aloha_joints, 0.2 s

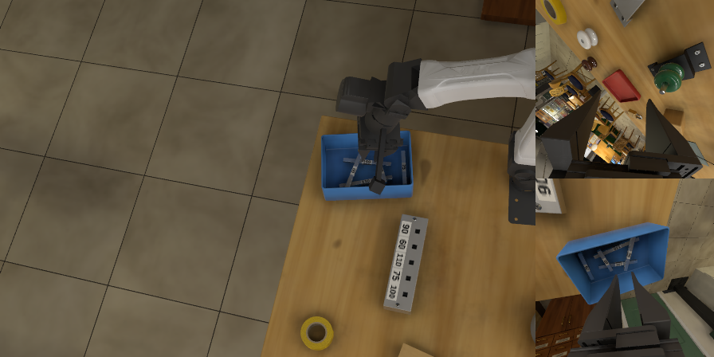R joints -1 -5 114 55 95 80, 369 -276 107, 28 -8 -96, 95 16 26, 22. L joints -20 -24 133 39 69 21, 319 315 108, 59 -16 -79, -42 78 -47, 75. Camera 266 284 1430, 21 -35 -92, -98 -14 -17
[-0.351, -0.426, 2.325, 0.683, 1.210, 0.359, 1.00, -0.019, -0.093, 1.989, 0.962, 1.650, 1.391, 0.30]

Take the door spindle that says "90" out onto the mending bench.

[-0.351, -0.426, 2.325, 0.683, 1.210, 0.359, 1.00, -0.010, 0.012, 1.895, 1.035, 1.644, 1.514, 0.30]
